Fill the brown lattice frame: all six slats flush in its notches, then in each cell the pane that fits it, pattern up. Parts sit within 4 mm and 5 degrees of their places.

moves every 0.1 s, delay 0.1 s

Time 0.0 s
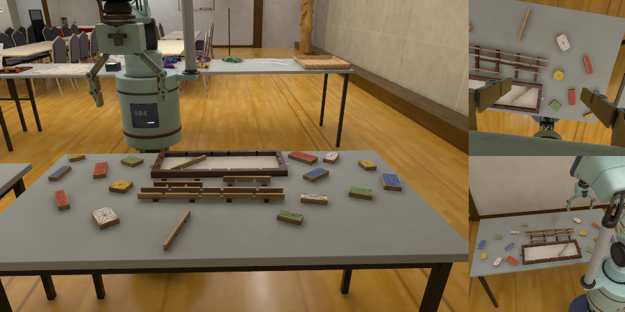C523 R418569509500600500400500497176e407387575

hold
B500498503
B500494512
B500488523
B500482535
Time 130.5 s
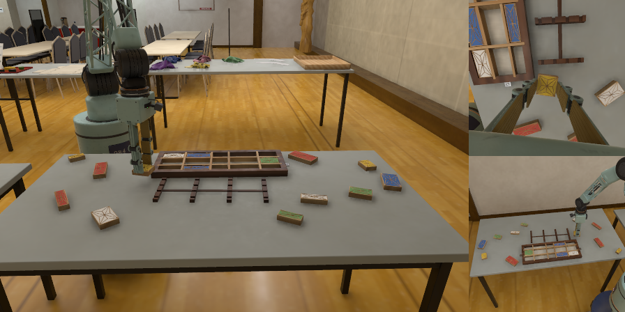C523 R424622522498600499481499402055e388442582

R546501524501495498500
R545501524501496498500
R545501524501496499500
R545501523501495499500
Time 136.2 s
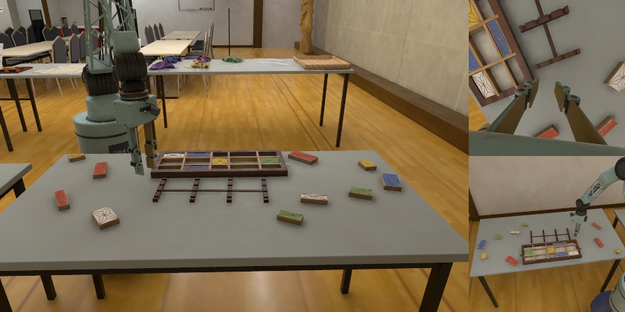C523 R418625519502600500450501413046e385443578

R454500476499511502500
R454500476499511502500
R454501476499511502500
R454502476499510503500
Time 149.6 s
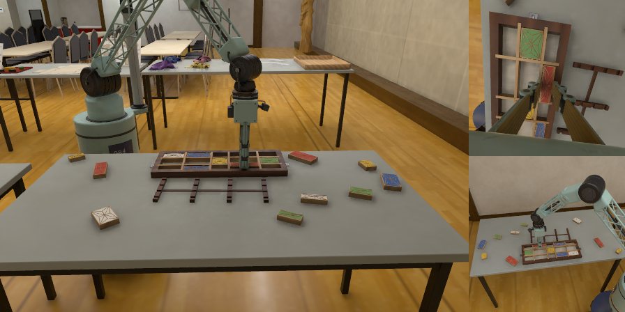C523 R507630541499600500503500400031e436466590

hold
hold
hold
R500500500500500501510
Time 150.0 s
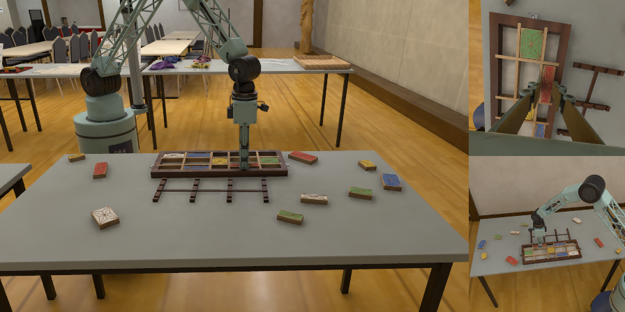C523 R507631541500600500502500400031e436466590

R500500500500500501509
hold
hold
hold
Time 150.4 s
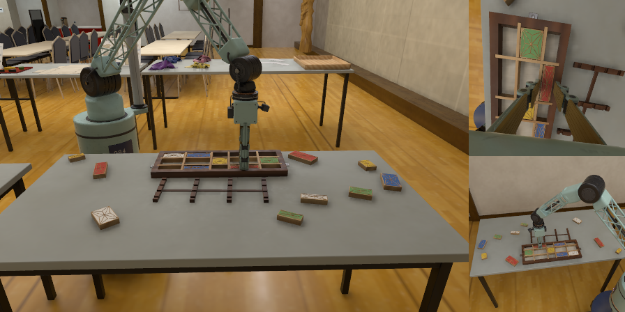C523 R507631541499600500502500400040e437466590

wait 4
R500495500
R498490500500500500460
R490492501
R483499501500500499500
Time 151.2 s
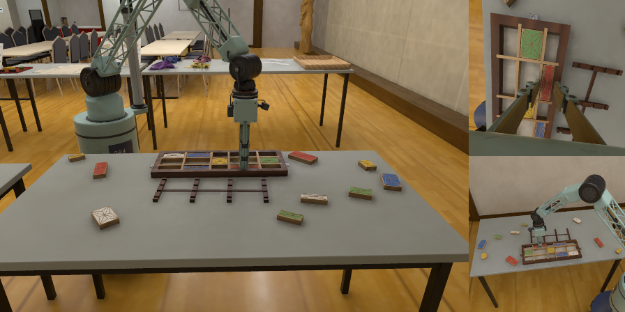C523 R507628541499600500502500400040e435464591

R483502500
R487501500
R493501500
hold
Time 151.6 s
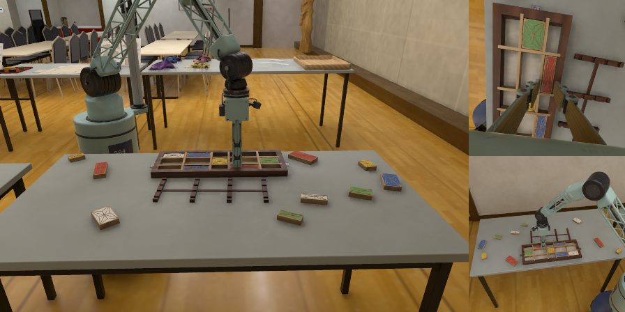C523 R500629541501600500502500400036e431461591

hold
hold
hold
hold
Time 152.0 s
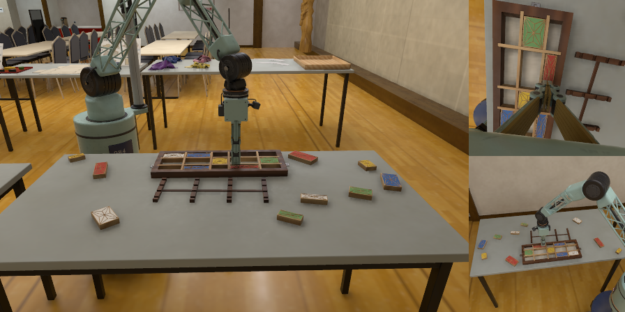C523 R500629541500600500502500400000e432461591

R500502500
R500504500
R500505500
R500505500
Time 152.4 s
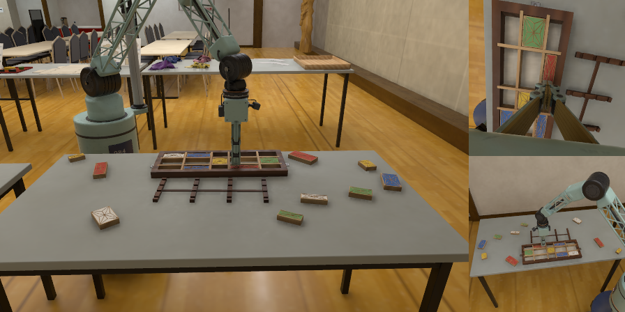C523 R500630541500600500502500400000e432462590

R500505500
R500505500
R500505500
R500505500
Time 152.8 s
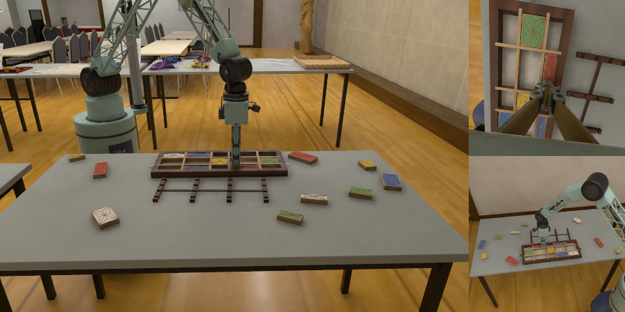C523 R500632541500600500502500400000e433463590

R500504500
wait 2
R500502500
R500498500
R500492500
R499487499500501500540
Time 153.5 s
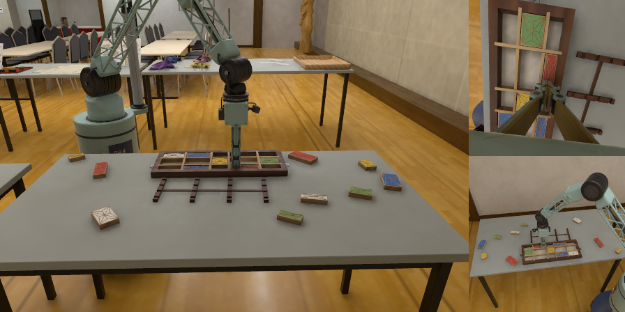C523 R500632541500600500502500400000e432462590

R490489492500503500540
R480494483500505500540
R469495474500508500540
R461494469500511500540
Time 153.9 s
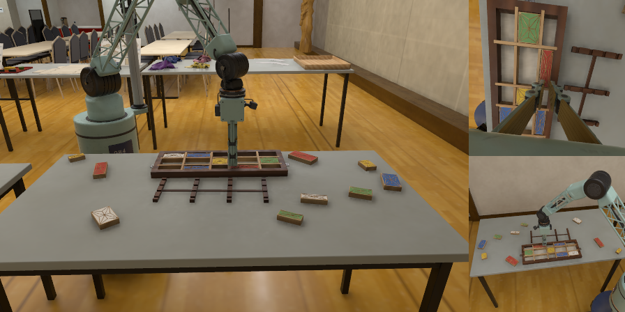C523 R494628536500600499497499400028e426459587

R457495467500512500535
R458497467500511501500
R458498466500511501500
R458499466500512501500
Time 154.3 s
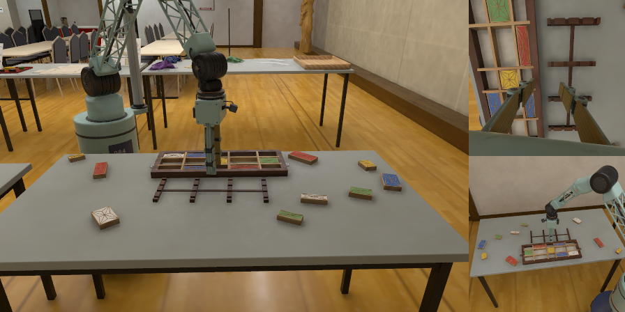C523 R478626524501600500481500402070e418457581

R457499466499512501500
R458500466499511502500
R458499466499511502500
R458500466499511501500
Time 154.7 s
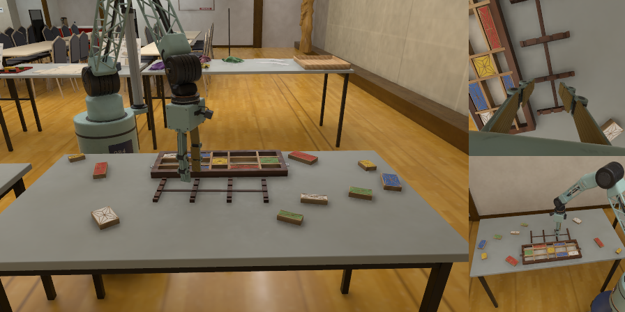C523 R457625507501600501462501407070e404456571

R457499466499511501500
R458500466499512501500
R458500466499512502500
R458500467499511502500
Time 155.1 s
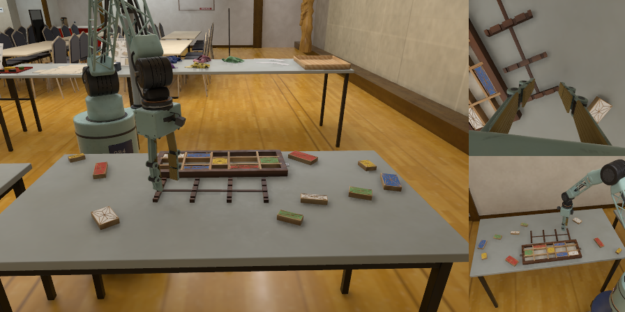C523 R441625494501600501448501414070e396457564

R458501466499511501500
R458502466499511501500
R458502466499512501500
R460503467499511502500
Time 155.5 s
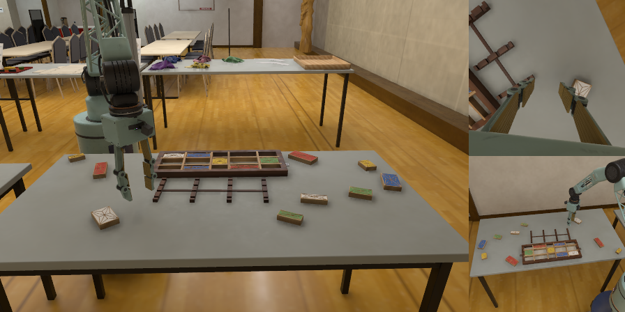C523 R420625477501600501433502426070e383460554

R463504470499510502500
R469505475498509501500
R478504483498506501500
R487502489499503501500
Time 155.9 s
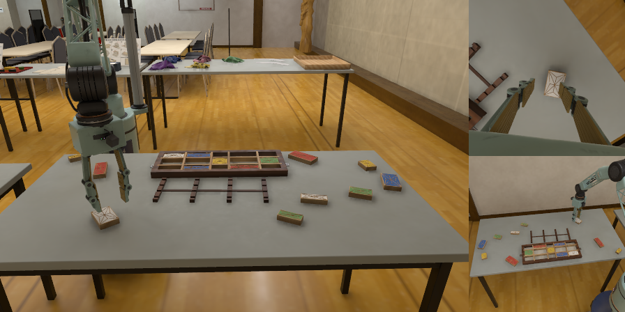C523 R406627466501600501423501436070e377463548

R495501495
hold
R501500501499500501500
hold
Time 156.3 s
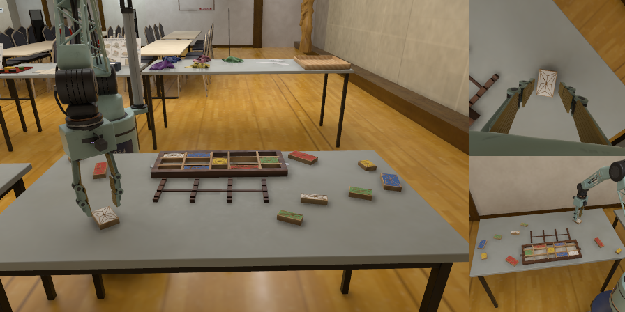C523 R403628463500600501421501438070e375464546

R500501500
R500505501
R501510502499501500500
R501512502
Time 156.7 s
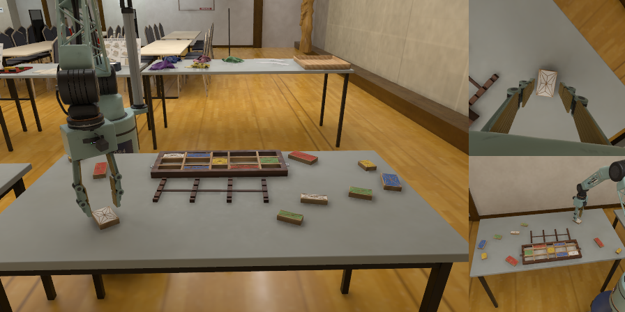C523 R402628463500600500421500438070e375465546

R501511500
R500509500
R500506500
hold
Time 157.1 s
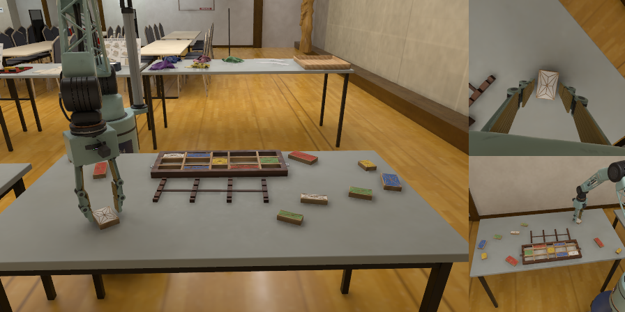C523 R403633464500600499421500439070e376467544

hold
R500500500500500500475
hold
hold
hold
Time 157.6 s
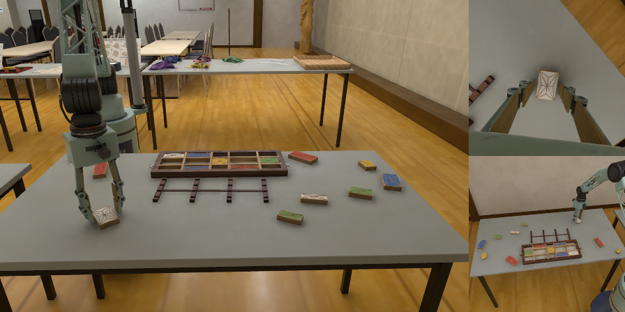C523 R403634463500600499421500439058e376467544

hold
hold
hold
hold
R500493500
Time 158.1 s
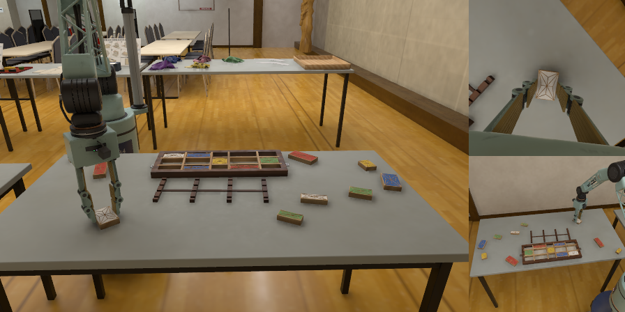C523 R403634463500600499421500439055e376467544

R500485500
R500477500
R501475502
R504481512501497500500
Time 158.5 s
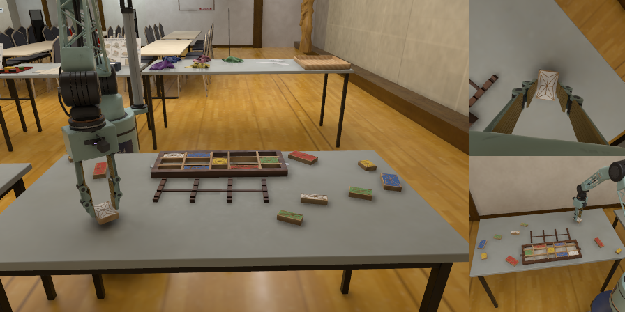C523 R403627464500600499421499439055e375462549

R509491523501493500500
R514498535501489501500
R517497544501487501500
R519497548501486500500
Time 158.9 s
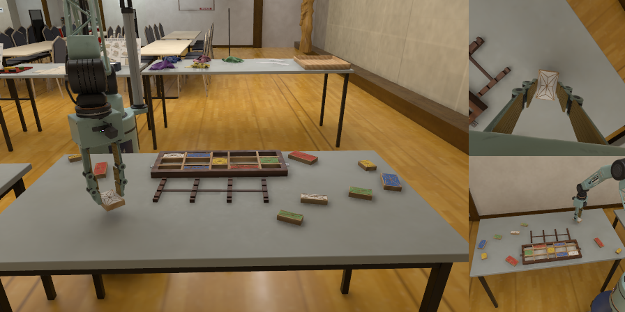C523 R407623475500600499429499429055e378455558

R518498548501486500500
R518500548502486500500
R519501548502486500500
R519500548503486500500
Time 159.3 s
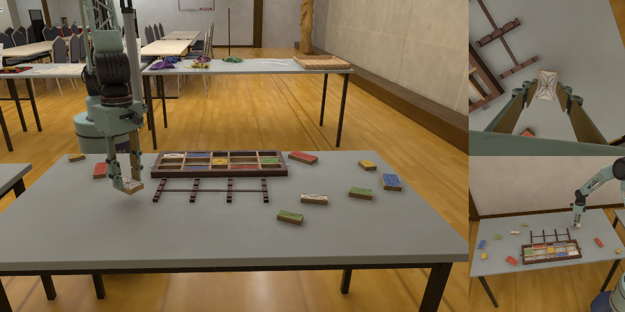C523 R415622496499600498446498416055e383448570

R519501549502486500500
R518501548502485500500
R518501548502485501500
R518501548501486501500
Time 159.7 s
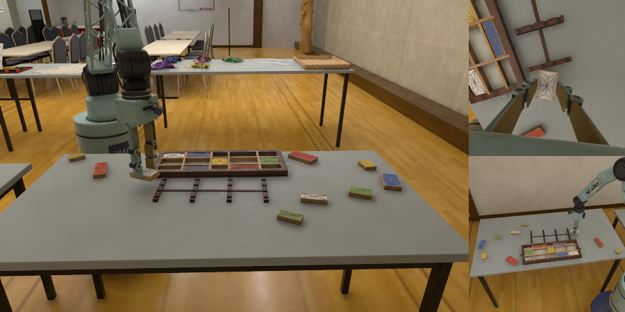C523 R423623515499600498463497407055e387444578

R519502549501486501500
R519502548501486501500
R518503546501486501500
R516505542501487501500
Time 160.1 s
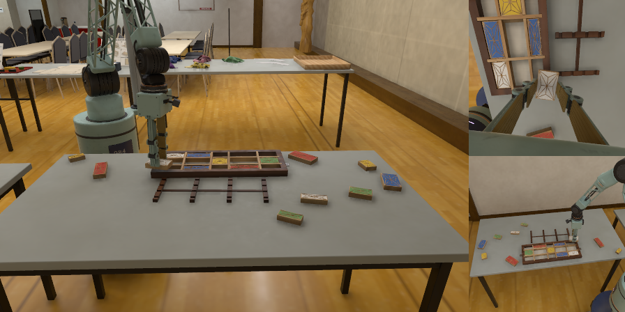C523 R432623539497600495487495401055e395439593

R514505535501490500500
R510504524502493500500
R505503515502495500500
R503502506
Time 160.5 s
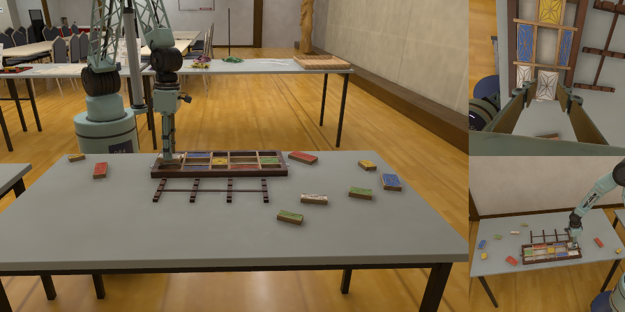C523 R437625552496600494502494400055e399438599

hold
hold
R500500500
hold
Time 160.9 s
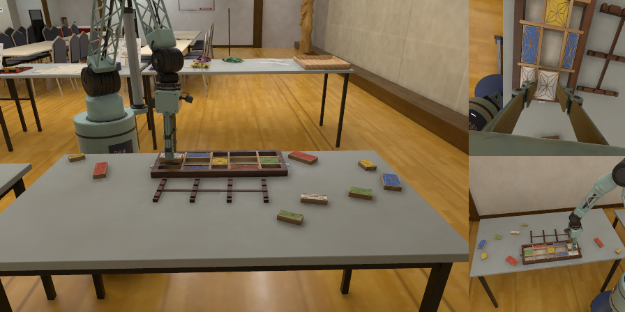C523 R437626553496600496502496400055e399439598

hold
hold
hold
R500501500
R500503499
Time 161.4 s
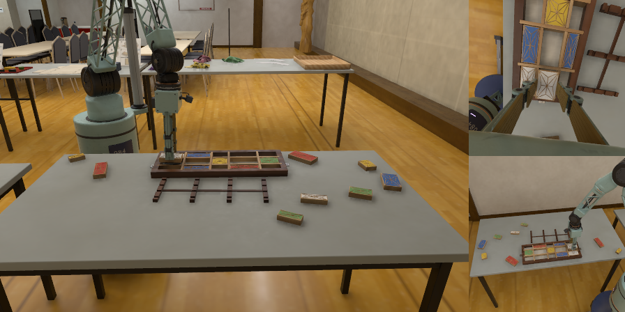C523 R437626553496600496502496400055e399439598

R501505499
R502504500
R502502502
R501502502500500499500
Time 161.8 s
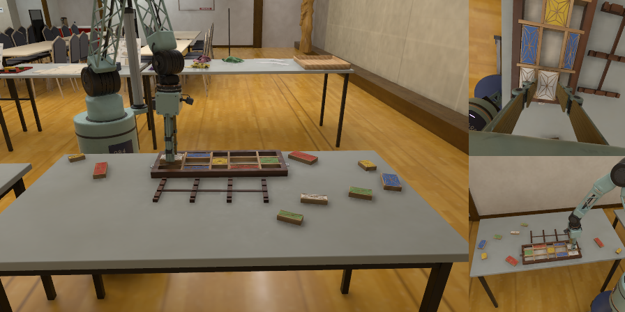C523 R438627554496600496502496400055e400440597

R500504500502500498500
R499505499503500497500
R499505498503500498500
R499505498502500499500
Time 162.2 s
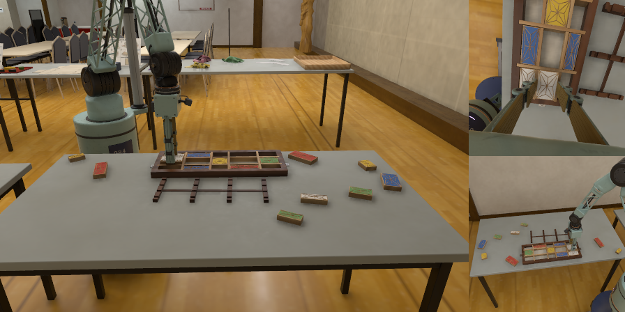C523 R438629553499600498502498400055e400440596

R499505499
R500503500500500500510
R500501500500500500509
hold
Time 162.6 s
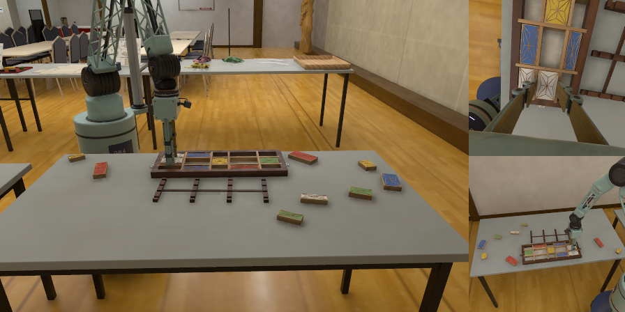C523 R437631553499600500502500400058e400441593

hold
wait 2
R500495500
R498491500500501500494
R489491499500506500500
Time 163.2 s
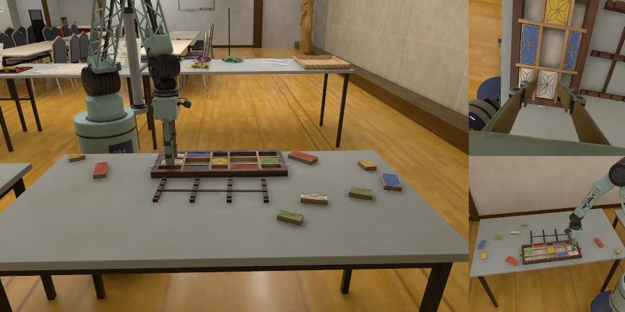C523 R437629553500600500502500400061e399440594

R478494497500513500500
R465494494500520500500
R457494493500524500500
R453496492500526500500
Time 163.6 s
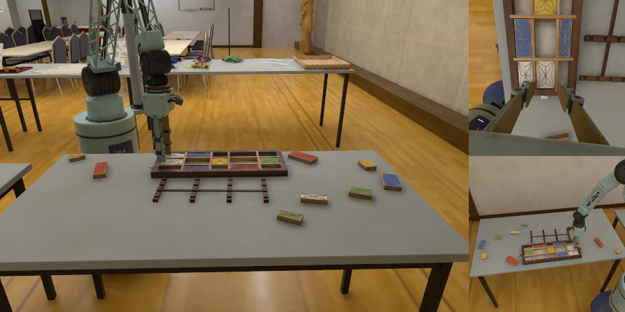C523 R426626551500600500479500402058e389437594

R453498493500527501500
R453499493500527501500
R453499493500527502500
R452500493500527502500
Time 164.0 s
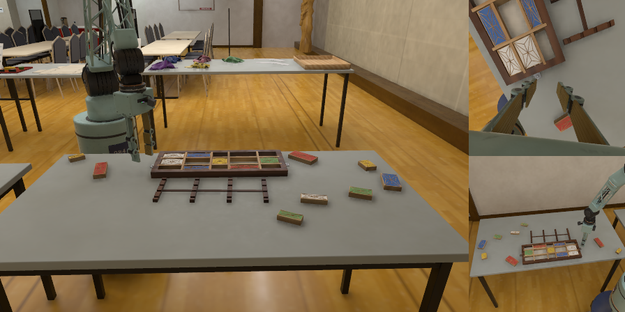C523 R405625548502600500442501418058e376434592

R453500493500527502500
R453501493500526502500
R454502492500526503500
R458504494500524503500
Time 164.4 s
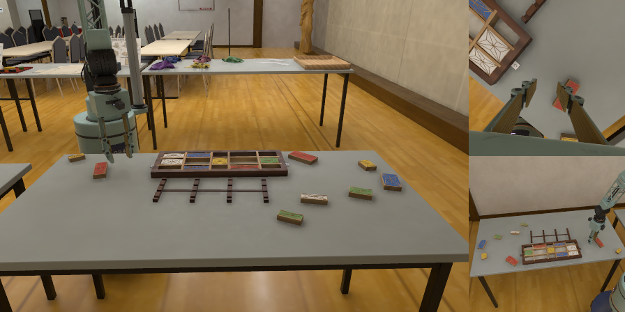C523 R385625545502600500415502448058e364433589

R465506495500520503500
R475505496499514503500
R485504497499508502500
R493502499500503502500
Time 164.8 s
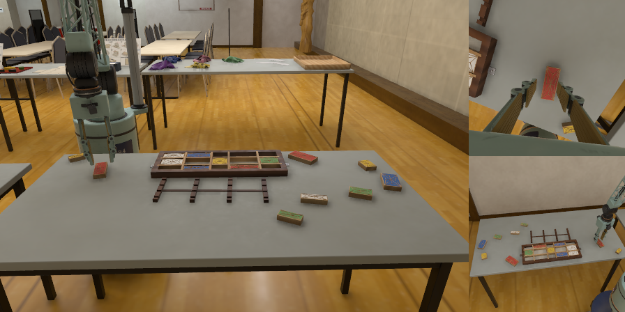C523 R372627542502600500404501473058e358433586

R497501500500501502500
hold
hold
R500506500
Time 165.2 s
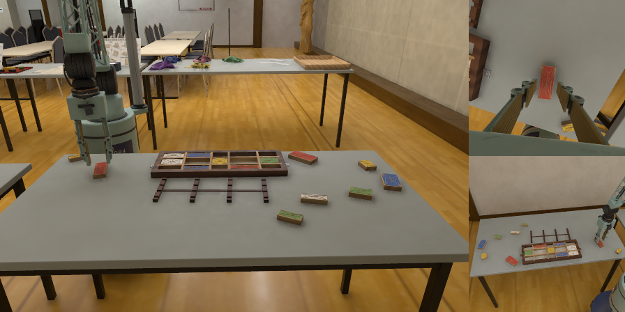C523 R370628542500600500403500474058e359433585

R500510501
R500512501
R500511501
R500509500
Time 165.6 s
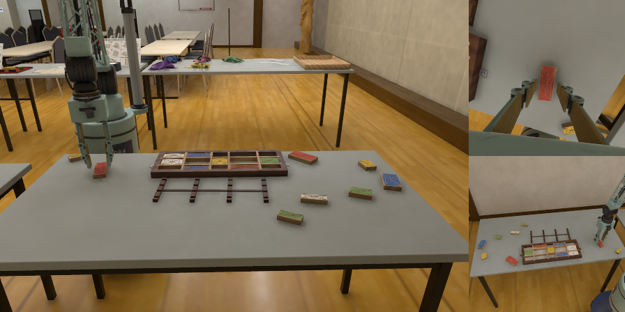C523 R370632543500600500403500474058e360436580

R500506500
hold
hold
hold
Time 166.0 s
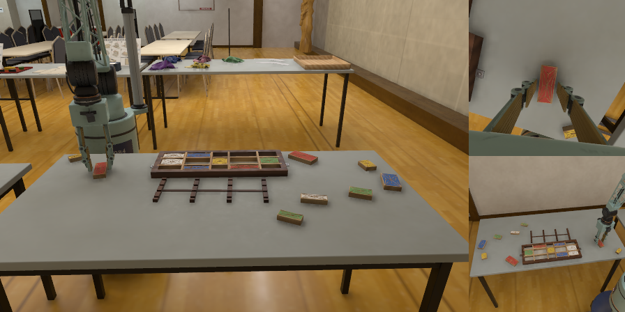C523 R370634543500600500403500474058e361437579

R500500499500499500475
hold
R500500500500500500500
hold
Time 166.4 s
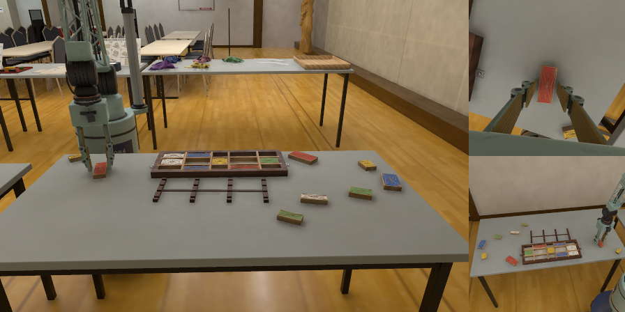C523 R370634543500600500404500474053e361437579

hold
hold
hold
hold
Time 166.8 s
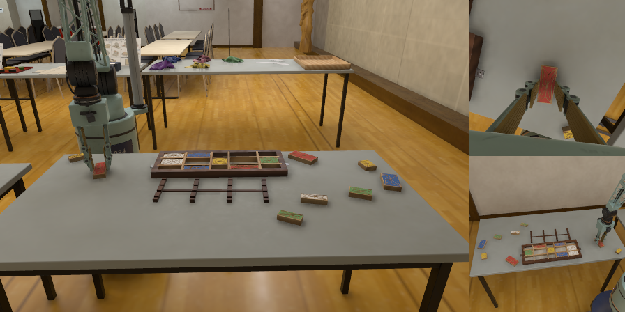C523 R370634543500600500403500474043e361437579

R500493500
R500486500
R500478500
R502476500
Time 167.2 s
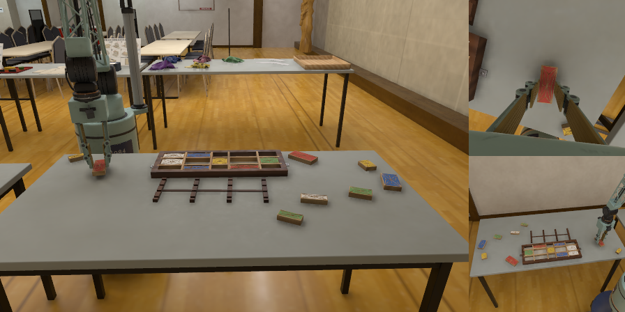C523 R370628543500600499403500474043e359434585

R512482503501497500500
R526492505500493500500
R541497508500489500500
R550497510500486500500
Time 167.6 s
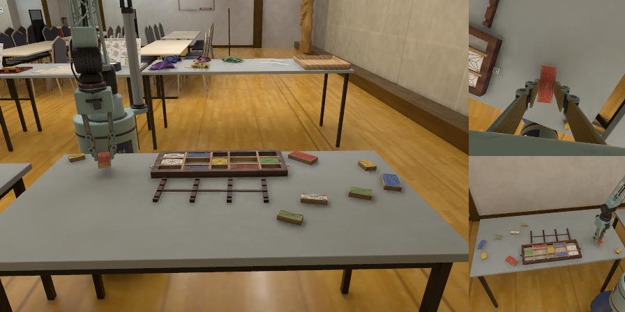C523 R381623545499600499406498465043e364431592

R554498511501484499500
R555499512502484498500
R555500511501485497500
R555501511501485497500
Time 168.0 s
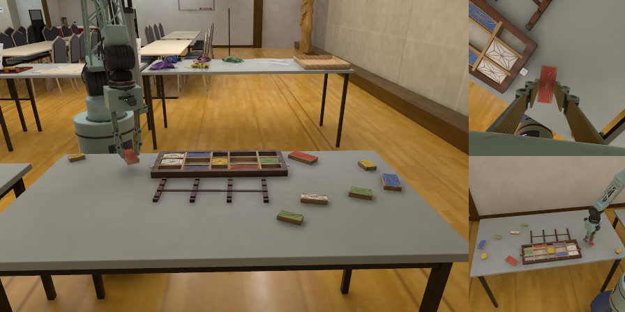C523 R404622549497600499417496444043e378432596

R555501511501485497500
R555501512502485497500
R555501511502485497500
R555501511501485497500
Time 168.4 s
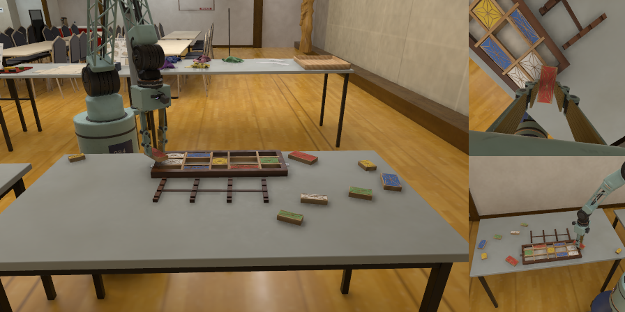C523 R428622554497600499432497426043e391435599

R555502511501485498500
R555501511501485498500
R554501511501485498500
R555501511500485498500
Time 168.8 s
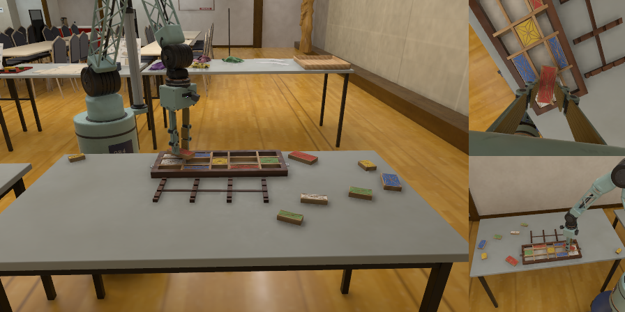C523 R452623559497600499451497413043e405440602

R555502511500485499500
R555503511500485499500
R554502510500485499500
R554502511500484499500
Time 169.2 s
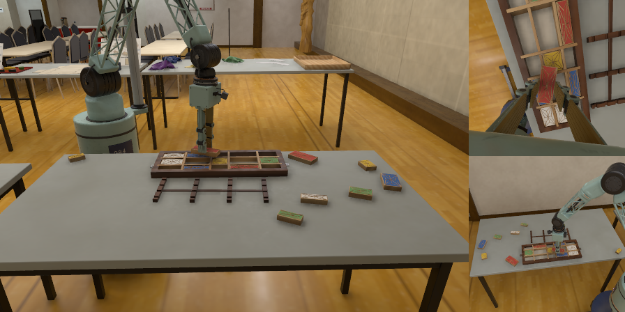C523 R473623563496600497469496405043e415444605

R555504511499484499500
R555505510499485498500
R549505509499487498500
R541505508500489498500
